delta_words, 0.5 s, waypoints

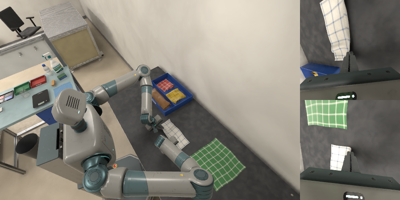R 41 1123 449, 35 91 21, -79 41 -47, 2. L -55 1123 625, 35 91 21, -79 41 -46, 2. Base. Camera 1150, -10 77 63, 99 13 0

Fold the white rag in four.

R right 0 open 15 L right 0 open 15 B500500500
